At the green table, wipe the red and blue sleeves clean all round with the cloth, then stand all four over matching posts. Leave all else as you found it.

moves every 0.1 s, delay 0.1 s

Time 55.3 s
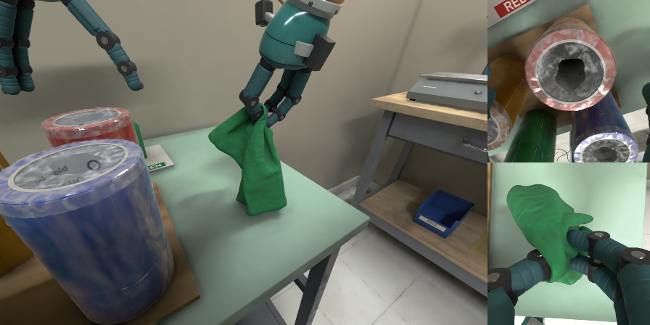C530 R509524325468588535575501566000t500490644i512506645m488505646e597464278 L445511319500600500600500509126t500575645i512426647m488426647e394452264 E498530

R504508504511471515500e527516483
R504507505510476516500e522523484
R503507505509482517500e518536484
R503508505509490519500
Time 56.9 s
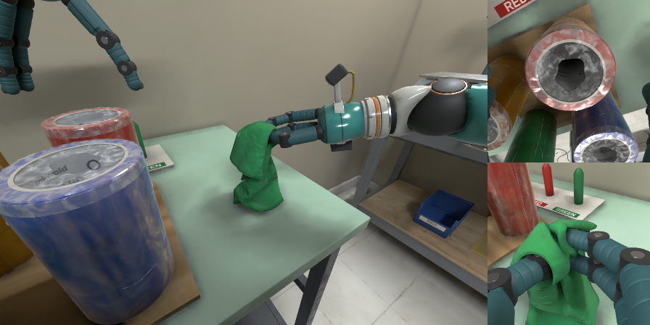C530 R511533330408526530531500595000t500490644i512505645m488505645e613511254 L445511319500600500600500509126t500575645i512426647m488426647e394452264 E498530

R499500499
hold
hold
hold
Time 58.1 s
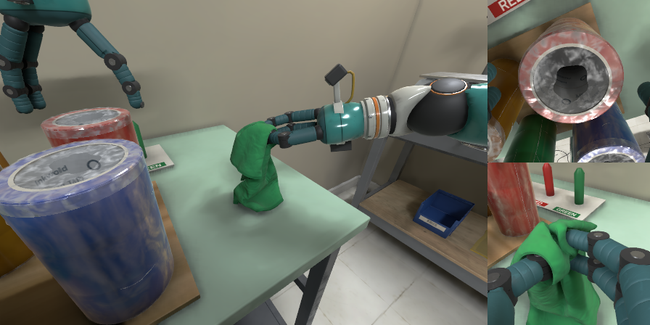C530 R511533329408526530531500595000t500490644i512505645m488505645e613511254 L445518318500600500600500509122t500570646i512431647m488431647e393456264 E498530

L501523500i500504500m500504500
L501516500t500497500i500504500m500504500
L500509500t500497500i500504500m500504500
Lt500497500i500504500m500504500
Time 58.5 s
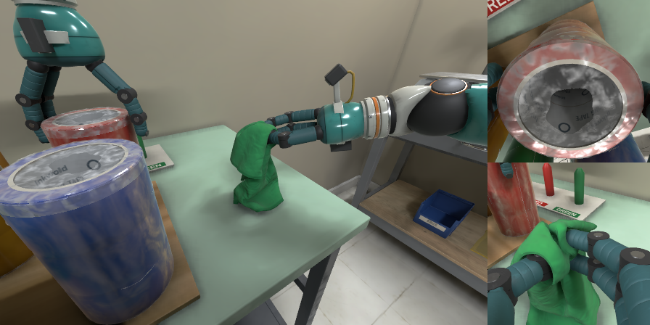C530 R511533329408526530531500595000t500490644i512505645m488505645e613511254 L446528318500600500600500509113t500566646i512436647m488436647e393460265 E498530

Lt500497500i500504500m500504500
Lt500497500i500504500m500504500
L500500500t500498500i500504500m500504500
Lt500502500i500504500m500504500
Li500504500m500499500
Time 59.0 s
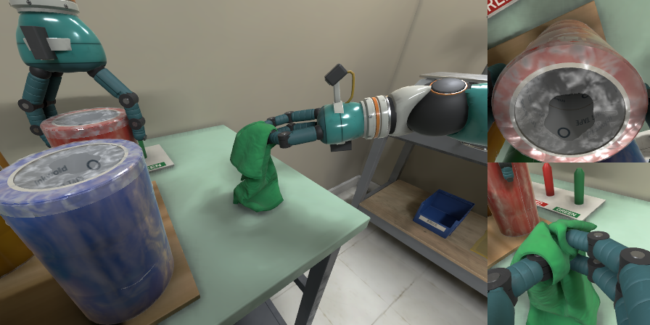C530 R511533329408526530531500595000t500490644i512505645m488505645e613511254 L445529318500600500600500509103t500563646i512444647m488442647e393461265 E498530

Li500504500
Li500504500
Lt500490501m500505501
Lt500476501i500514501m500516501
Lt500464499i500524500m500526500
Lt500465498i500528499m500528499
Lt500466498i500530499m500530499
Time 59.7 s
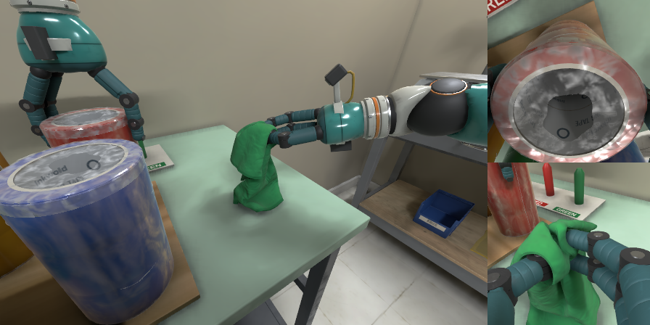C530 R511533329408526530531500595000t500490644i512505645m488505645e612511254 L446529318500600500600500509097t500558646i512445647m488443647e393461265 E498530

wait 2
L499498500
L500497500
L501492501500502500500
L504487503500506500500
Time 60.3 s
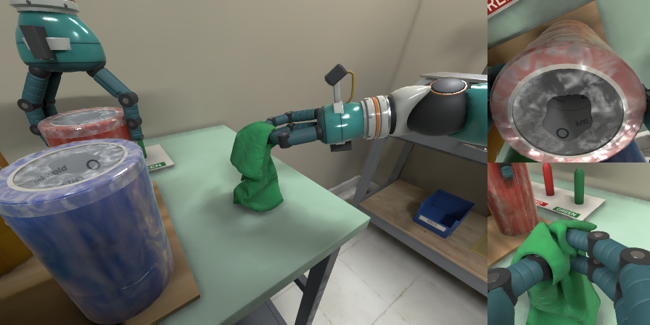C530 R511533329408526530531500595000t500490644i512505645m488505645e613511254 L445529318500600500600500509097t500558646i512445647m488443647e393461265 E498530

L508486507500514499500
L513487511500523499500e513495509
L516492515500531500500e518497512
L519497517500536500500e521502514
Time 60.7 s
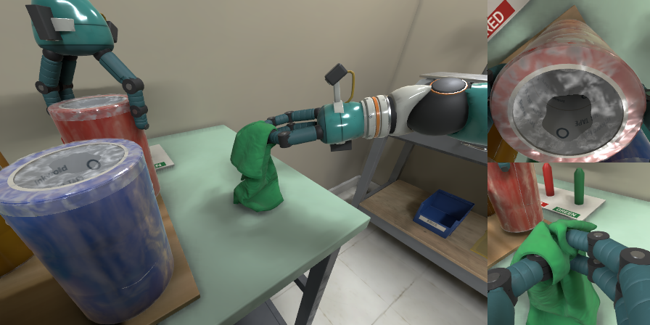C530 R511533329408526530531500595000t500490644i512505645m488505645e613511254 L449524322500600500598500482097t500558646i512445647m488443647e396459267 E498530

L520500518500538500500e523505515
L521499519501539499500e524505514
L520498519501539499500e525504512
L520499518501539500500e527503512
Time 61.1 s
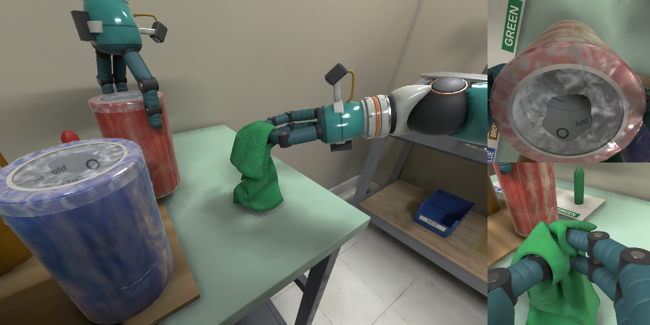C530 R511533329408526530531500595000t500490644i512505645m488505645e613511254 L458525330500600500573500431097t500558646i512445647m488443647e406461273 E498530

L520501518500539500500e528504512
L519501518500539500500e528505511
L518500517501536500500e527504509
L517501515501532500500e526503507
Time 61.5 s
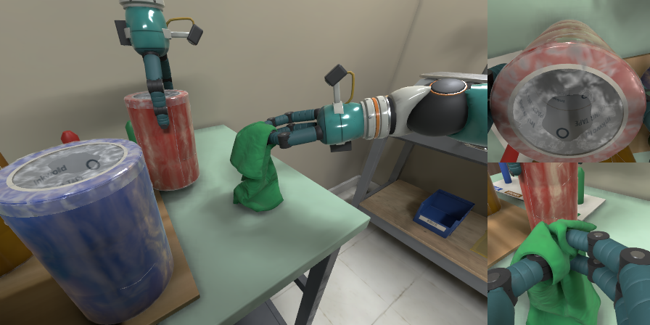C530 R511533329408526530531500595000t500490644i512505645m488505645e613511254 L467526338500600499522499403097t500558646i512445647m488443647e419463279 E498530

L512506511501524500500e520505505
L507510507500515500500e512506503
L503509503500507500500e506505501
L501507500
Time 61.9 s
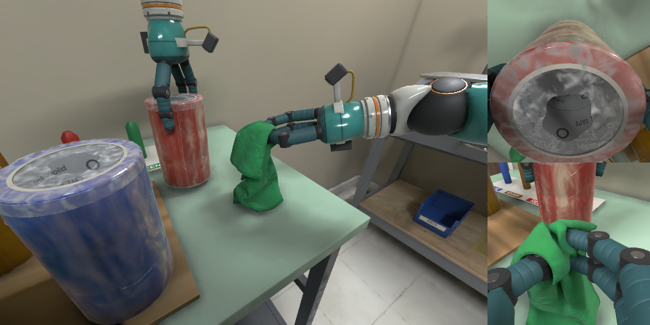C530 R511533329408526530531500595000t500490644i512505645m488505645e613511254 L471529342500600500491500400097t500558646i512445647m488443647e428465281 E498530

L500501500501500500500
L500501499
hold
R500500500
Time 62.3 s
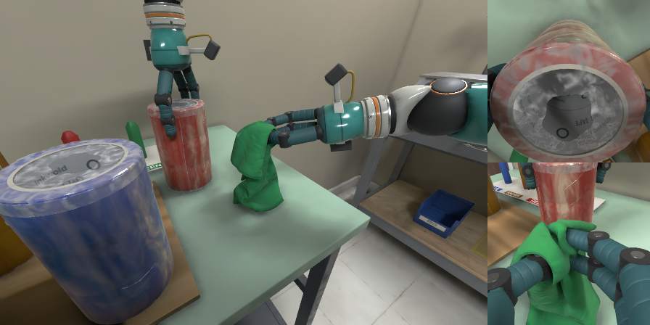C530 R511533329408526530531500595000t500490644i512505645m488505645e613511254 L472531342500600500490500400097t500558646i512445647m488443647e428467281 E498530

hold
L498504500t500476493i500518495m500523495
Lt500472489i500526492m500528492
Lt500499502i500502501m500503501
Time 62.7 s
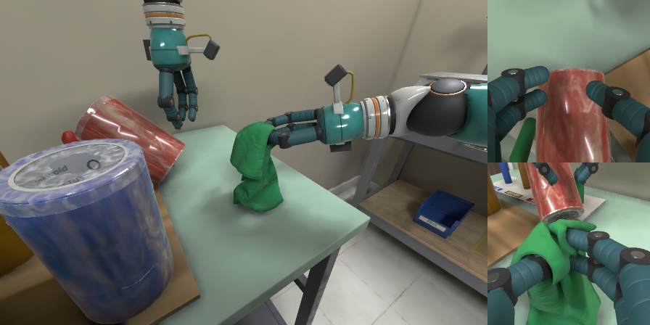C530 R511533329408526530531500595000t500490644i512505645m488505645e613511254 L471531343500600500490500400025t500520642i512479644m488477645e428467281 E498530

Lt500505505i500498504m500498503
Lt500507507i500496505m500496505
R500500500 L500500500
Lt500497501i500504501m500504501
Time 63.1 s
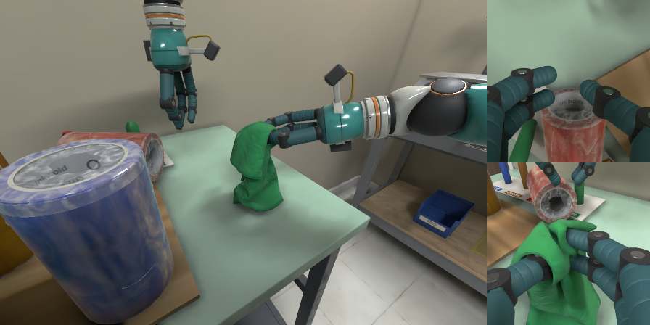C530 R511533329408526530531500595000t500490644i512505645m488505645e612511254 L471531342500600500490500400019t500518645i512482647m488481647e428467281 E498530

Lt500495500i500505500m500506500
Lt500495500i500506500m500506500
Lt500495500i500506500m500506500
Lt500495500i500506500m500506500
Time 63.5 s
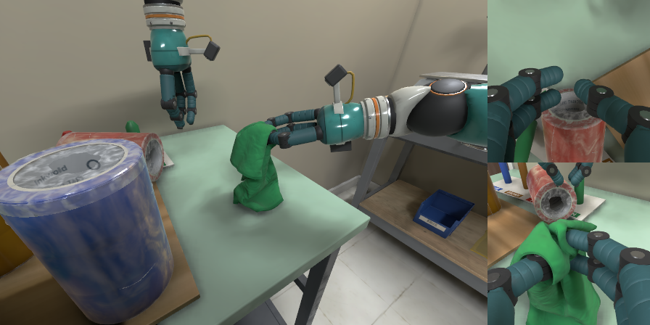C530 R511533329408526530531500595000t500490644i512505645m488505645e612511254 L471531342500600500490500400008t500513646i512488647m488487647e428467281 E498530

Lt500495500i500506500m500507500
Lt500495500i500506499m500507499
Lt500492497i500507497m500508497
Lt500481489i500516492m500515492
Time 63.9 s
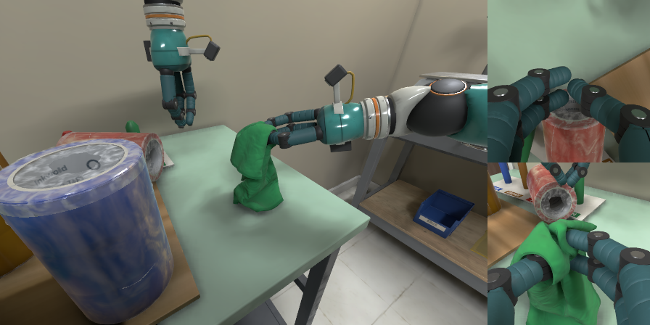C530 R511533329408526530531500595000t500490644i512505645m488505645e612511254 L471531342500600500490500400000t500507646i512495647m488494647e428467281 E498530

Lt500473482i500522488m500522488
L500499500t500476484i500519489m500519489
L500497500t500499501i500497502m500496502
L500494500t500543510i500455509m500455509
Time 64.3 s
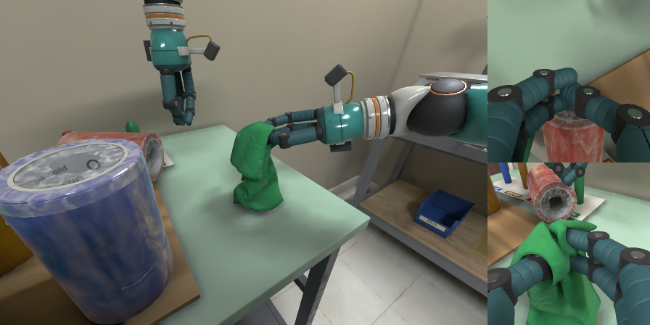C530 R511533329408526530531500595000t500490644i512505645m488505645e612511254 L471531342500600500490500400000t500501643i512499645m488499644e428467281 E498530

L499490500500499500500t500566506i500433504m500433504
L497487500500496500500t500563501i500442501m500435498
L494486499500489500500t500541493i500460493m500461493
L490487498500483500500t500519493i500482494
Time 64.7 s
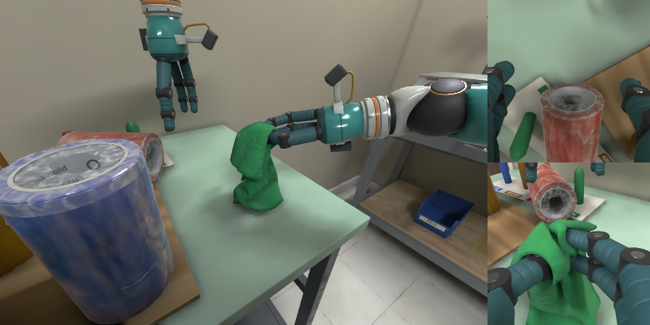C530 R511533329408526530531500595000t500490644i512505645m488505645e612511254 L470527342500600500495500400109t500563650i512438651m488435650e427465281 E498530

L487490498500477500500t500508496
L484492498499473500500i500497498
L483494497499471500500t500501500
L484494497500471500500
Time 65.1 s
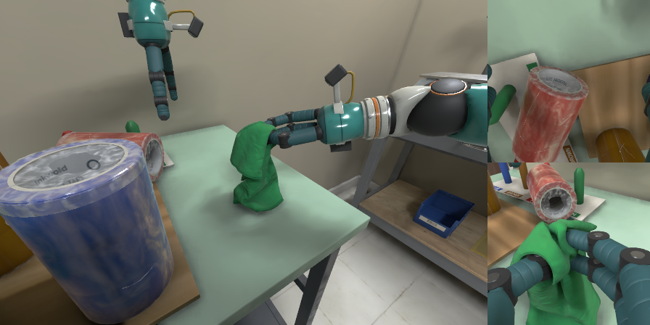C530 R511533329408526530531500595000t500490644i512505645m488505645e612511254 L464522342500600500532500405126t500575645i512426647m488426647e422462280 E498530

L484495497500471500500
L484496497499471500500
L483497498499471500500
L483497498499471501500
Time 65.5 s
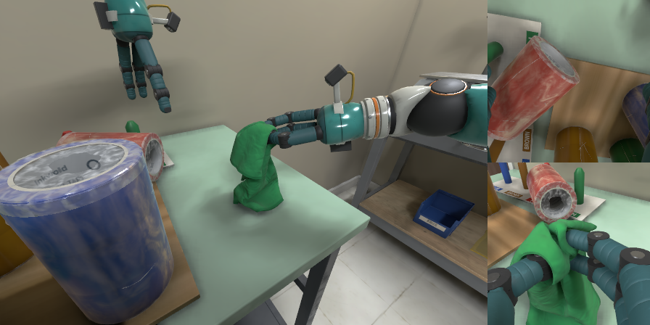C530 R511533329408526530531500595000t500490644i512505645m488505645e612511254 L457520340500600500569500428126t500575646i512426647m488426647e416461278 E498530

L484498498497471501500
L483498498495471500500
L483499498494472499500
L483499498493472499500
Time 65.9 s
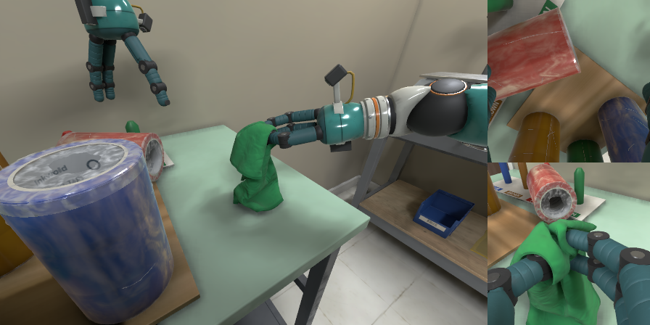C530 R511533329408526530531500595000t500490644i512505645m488505645e612511254 L450519339501600495594497465126t500575646i512426647m488426647e413460277 E498530

L483499498492473498500
L484500498492472497500
L483501498492472496500
L482501498493472495500
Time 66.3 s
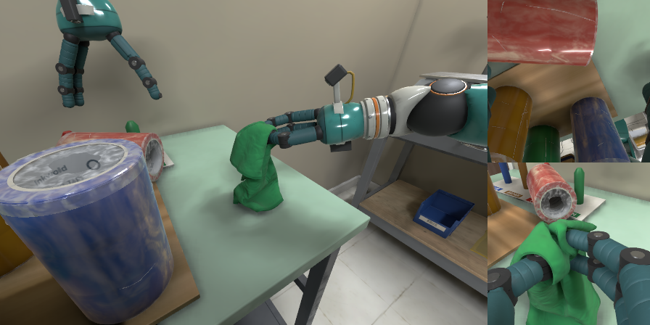C530 R511533329408526530531500595000t500490644i512505645m488505645e612511254 L443519338509599485599492507126t500575646i512426647m488426647e412461276 E498530

L482501498494472495500
L482502498495472494500
L482503498496473493500
L482503497496473493500
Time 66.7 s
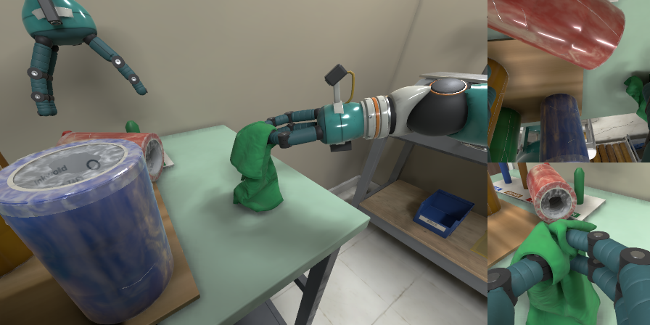C530 R511533329408526530531500595000t500490644i512505645m488505645e612511254 L435520337525596484586486549126t500575646i512426647m488426647e406463274 E498530

L483504497496472493500
L483505497497472492500
L482505496499472492500
L482505496500472492500
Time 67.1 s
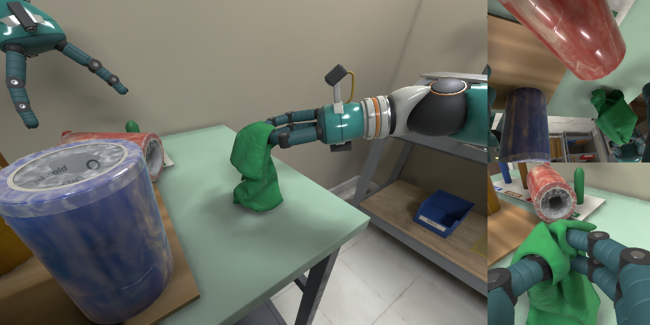C530 R511533329408526530531500595000t500490644i512505645m488505645e612511254 L428522336540591493556481581126t500575646i512426647m488426647e395466267 E498530

L482507496500472492500
L484508496501473492500e472500471
L486507497501477493500
L488506497501482495500
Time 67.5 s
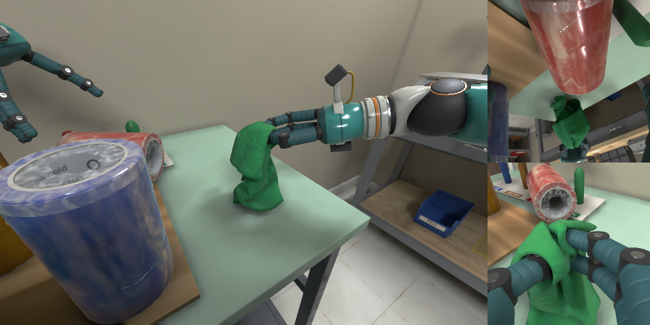C530 R511533329408526530531500595000t500490644i512505645m488505645e613511254 L421525335549586513516476596126t500575646i512426647m488426647e382467255 E498530

L493505498501489497500
L497502499501495499500
hold
hold
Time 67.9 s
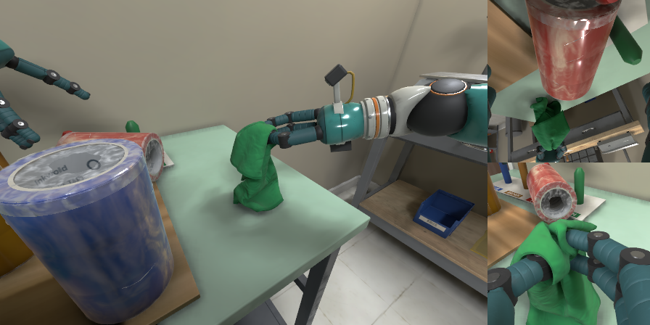C530 R511533329408526530531500595000t500490644i512505645m488505645e613511254 L418526334550584522501474597126t500575646i512426647m488426647e377467248 E498530

L500502501500500500500
L500506502
L500513503
L500522506
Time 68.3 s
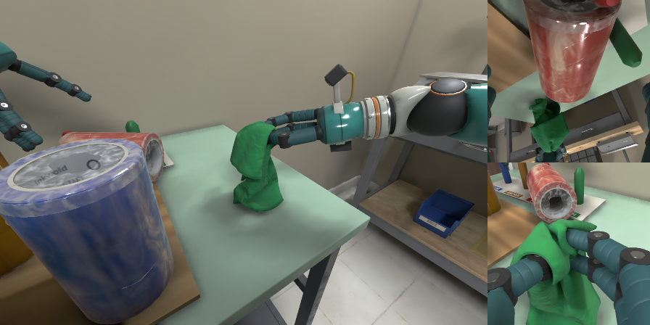C530 R511533329408526530531500595000t500490644i512505645m488505645e612511254 L418528335550584522501474597126t500575646i512426647m488426647e377468249 E498530

L500529508
L500531509
L499532509500501500500t500496500i500504500m500504500
L500528508t500495500i500505500m500505500
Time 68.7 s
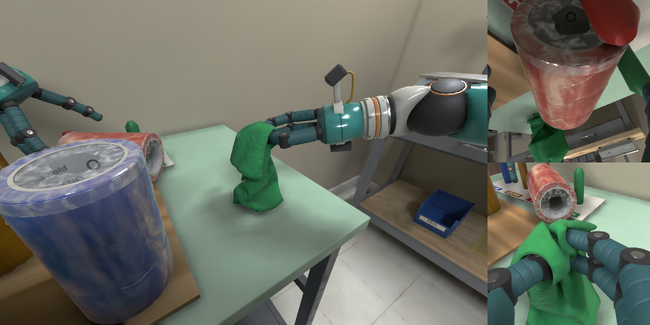C530 R511533329408526530531500595000t500490644i512505645m488505645e613511254 L418541338551584522501474597126t500575646i512426647m488426647e380474252 E498530

L500525506i500505500
L500520505t500496500i500504500m500503500
L500515504t500496500i500505500m500503500
L500509503m500504500
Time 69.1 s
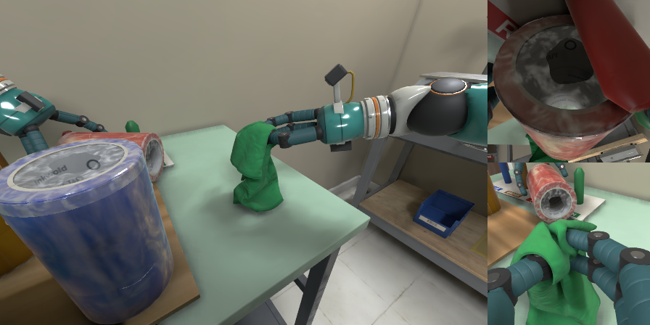C530 R511533329408526530531500595000t500490644i512505645m488505645e613511254 L418551341551584521502474597120t500569646i512433647m488432647e384481256 E498530

Lt500497500i500504500
L500501500t500497500i500504500m500503500
L500500500i500504500m500503500
Lt500497499i500504499m500503499
Lt500497499i500504499m500503499
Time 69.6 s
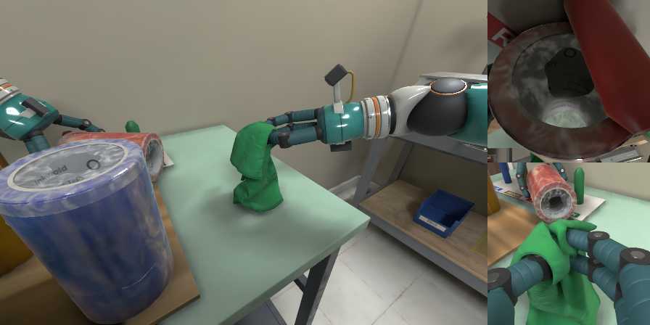C530 R511533329408526530531500595000t500490644i512505645m488505645e613511254 L418553341551584521502474597109t500564646i512439647m488437647e385483257 E498530

Lt500497500i500504500m500503500
Lt500497500i500501500m500505500
Lt500496500m500505500
Lt500501500
Lt500489502i500511501m500508501
Lt500475501i500521501m500518501
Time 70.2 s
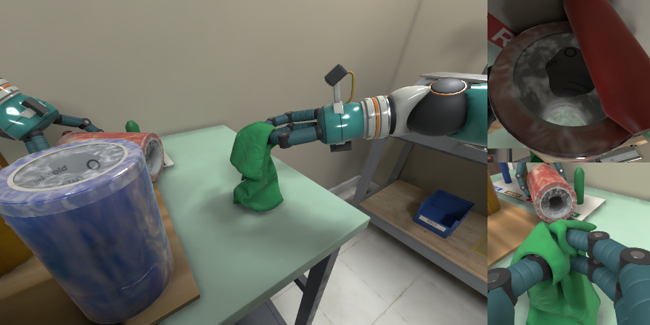C530 R511533329408526530531500595000t500490644i512505645m488505645e613511254 L418553341551584521502474597102t500561645i512442646m488442646e385483257 E498530

Lt500463499i500528500m500526501
Lm500526501
Lt500463497i500529499m500528500
hold
Lt500464497
L501498500500500501500
L503496500500500503500
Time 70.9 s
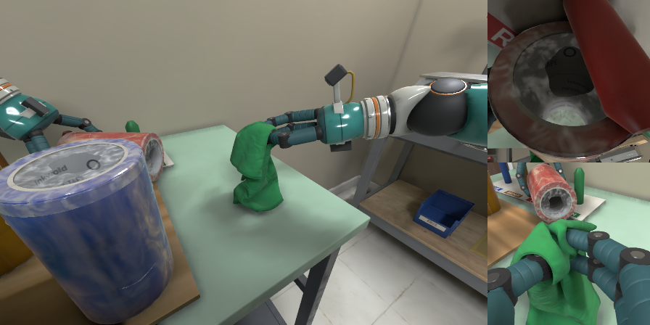C530 R511533329408526530531500595000t500490644i512505645m488505645e613511254 L418552341551584521502474597098t500559646i512444646m488443647e385483257 E498530

L506492500500500506500
L508489500500500508500
L510485500500500510500
L513482500500500513500
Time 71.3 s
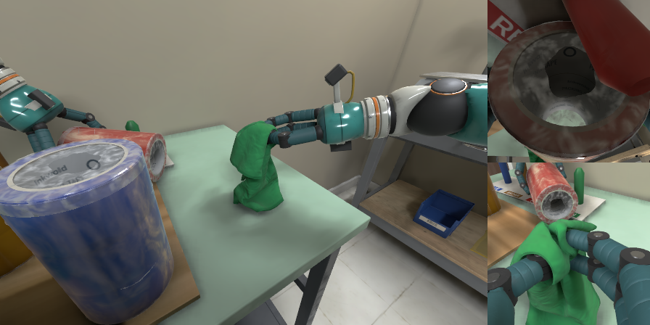C530 R511533329408526530531500595000t500490644i512505645m488505645e613511254 L420549341542588522504474597098t500559646i512444646m488443647e385479257 E498530

L516480500500500516500
L518480500500500517500
L520481500500500517500
L520482500500500517500
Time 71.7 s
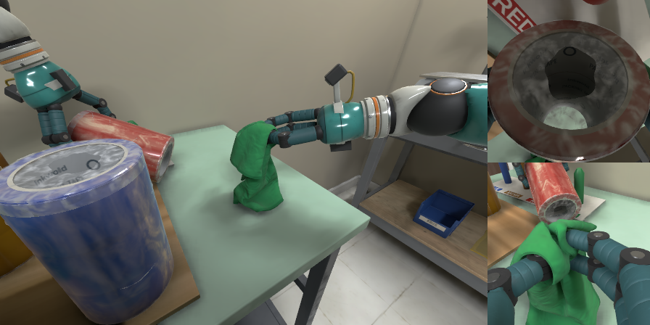C530 R511533329408526530531500595000t500490644i512505645m488505645e613511254 L427541342520596522510476596098t500558646i512444646m488443647e387469260 E498530

L521483502500502517500e523479517
L522484505501505517500
L525485509502511517500
L526487513503517517500
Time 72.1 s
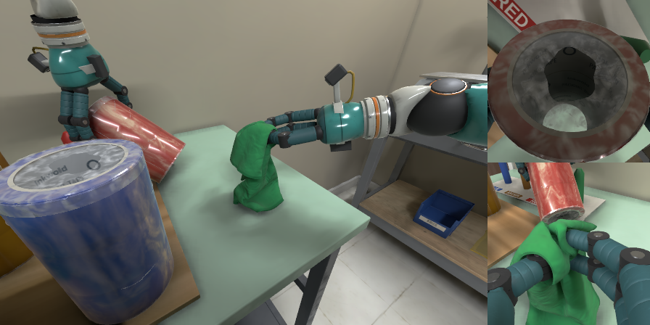C530 R511533329408526530531500595000t500490644i512505645m488505645e613511254 L436535343495597523522478595098t500558646i512444646m488442647e397460268 E498530

L527489516504522516500
L527490516505525515500
L527491514505526513500
L525493512506527511500
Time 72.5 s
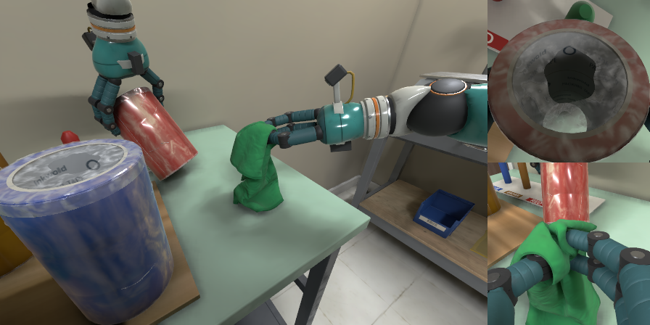C530 R511533329408526530531500595000t500490644i512505645m488505645e612511254 L447531350481592534558483580098t500558646i512444646m488442647e410457275 E498530

L524495510506528508500
L522496507506527506500
L521497504506527505500
L520497502507527505500e494496497
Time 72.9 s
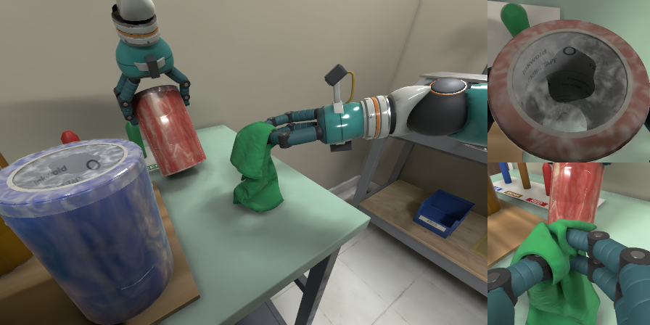C530 R511533329408526530531500595000t500490644i512505645m488505645e613511254 L458529355486586549587486547098t500558646i512444646m488442647e414457276 E498530

L519498499507527504500e491496496
L519497497508527503500e488498495
L517498495508527502500e485500493
L515498493509527502500e483501492
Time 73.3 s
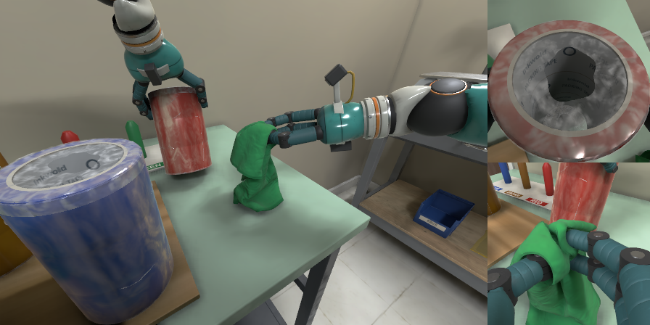C530 R511533329408526530531500595000t500490644i512505645m488505645e613511254 L467528355504579561599490506098t500558646i512444646m488443647e410456275 E498530

L512499490509527501500e481503490
L510501488509526500500e479505489
L507500488510525499500e478505488
L504503487510522498500e479508488
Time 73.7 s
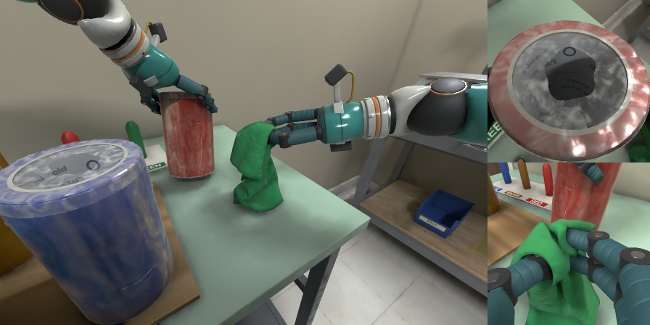C530 R511533329408526530531500595000t500490644i512505645m488505645e613511254 L473528351529570566594493465098t500558646i512444646m488443647e402457271 E498530

L501502487510516498500e478514487
L499502487510511497500
L497505486509506497500
L496505488509502497500e481536483
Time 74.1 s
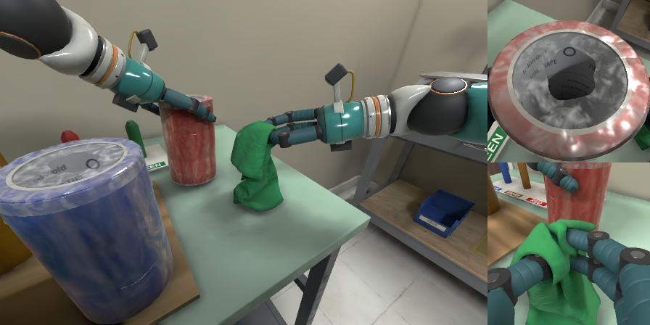C530 R511533329408526530531500595000t500490644i512505645m488505645e613511254 L473530345547558567583497444098t500558646i512444646m488442647e393464265 E498530

L497504491507500498500e486534485
L497504494504499498500e491525489
L499502497503500499500e495515493
L500502498e498509497
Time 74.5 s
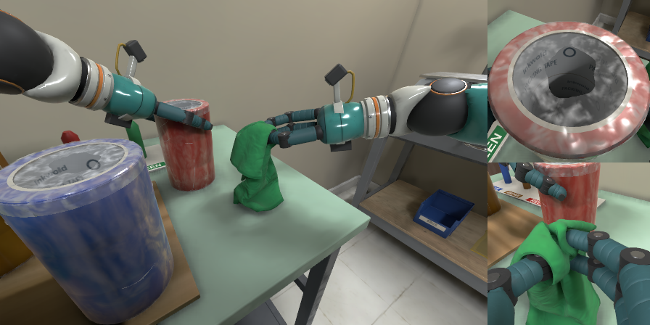C530 R511533329408526530531500595000t500490644i512505645m488505645e613511254 L472532342549550572583500444098t500558646i512444646m488442647e386477259 E498530

Le499506498
hold
hold
hold
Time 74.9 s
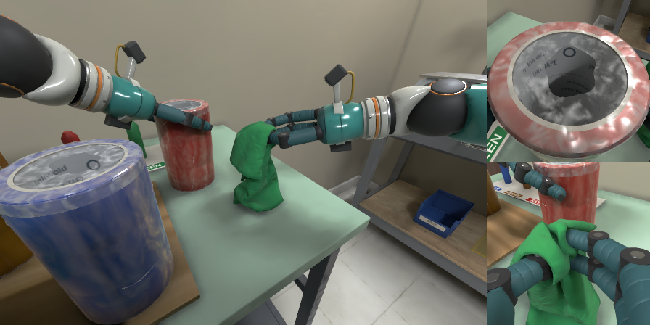C530 R511533329408526530531500595000t500490644i512505645m488505645e613511254 L472532342549550572583500444098t500558646i512443646m488442647e386480258 E498530

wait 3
L500501499500500500500
L501502499t500480501i500517501m500517501
Lt500498500i500502500m500502500e500507498
Lt500501500i500499500m500499500
Lt500502500i500498500m500498500
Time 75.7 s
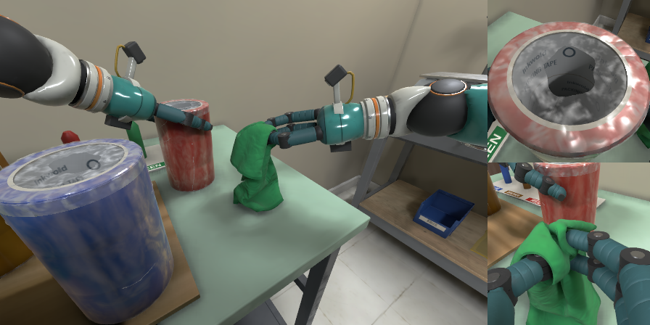C530 R511533329408526530531500595000t500490644i512505645m488505645e612511254 L472532342549550572583500444100t500559646i512443646m488442647e386481258 E498530

L500501499t500503500i500497500m500497500
Lt500507500i500494500m500493500
Lt500512500i500486500m500487500
Lt500509500i500489500m500490500
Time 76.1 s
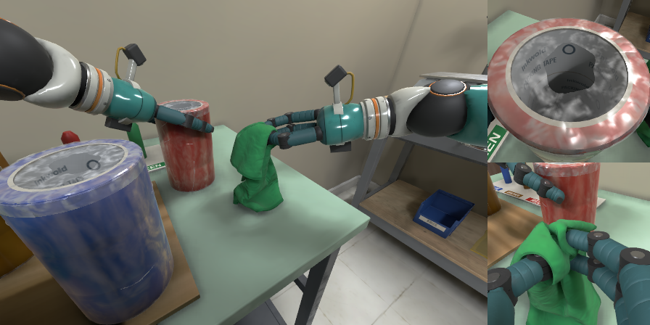C530 R511533329408526530531500595000t500490644i512505645m488505645e612511254 L472533342549550572583500444108t500563645i512439646m488437647e386482257 E498530

Lt500506500m500495500
hold
hold
hold
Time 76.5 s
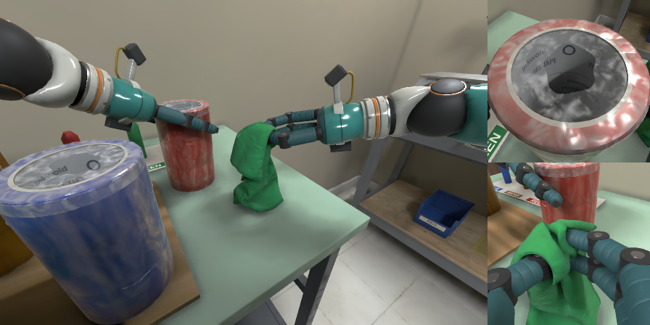C530 R511533329408526530531500595000t500490644i512505645m488505645e612511254 L472533342549550572583500444126t500573645i512428646m488427646e386482257 E498530

hold
Le499504499
L500499500
Le499505498
L500498500499500501500
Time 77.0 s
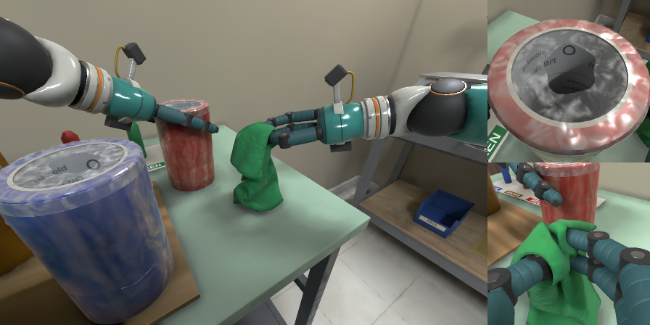C530 R511533329408526530531500595000t500490644i512505645m488505645e613511254 L472532342549550572583500444126t500573645i512428646m488427646e385482257 E498530

L500500500497500502500e501499501
L500499501495500503500
L501500500491500506500
L501498501488501509500
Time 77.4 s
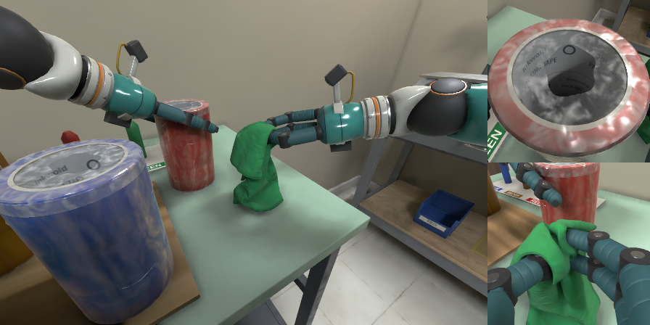C530 R511533329408526530531500595000t500490644i512505645m488505645e613511254 L472532342547554570583500444126t500573645i512428646m488427646e386481258 E498530

L501498501485503511500
L500498502484506512500
L500497502484511512500e519477515
L501497501485516512500
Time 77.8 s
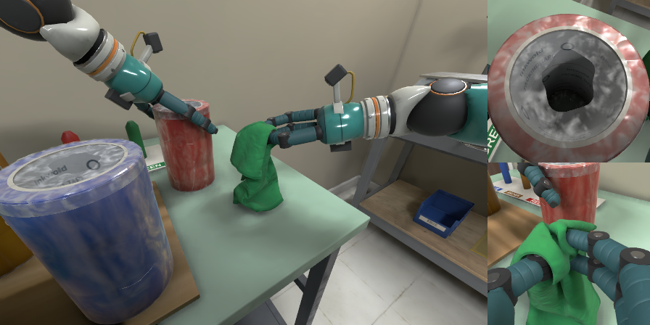C530 R511533329408526530531500595000t500490644i512505645m488505645e612511254 L472532342540574555580501440126t500573645i512428646m488427646e393466265 E498530

L502499500486521513500
L503496501487523515500
L503498501487524516500
L503499501489524517500
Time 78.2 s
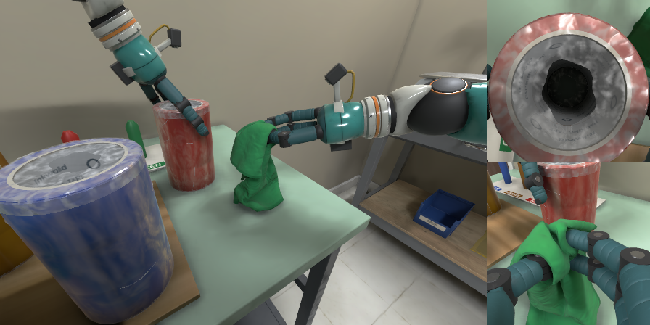C530 R511533329408526530531500595000t500490644i512505645m488505645e613511254 L472531342534590527560501420126t500573645i512428646m488428646e403462272 E498530

L503499501492524518500
L502499500493524518500
L501499500495524516500
L501500500498523513500t500494500i500506500m500505500
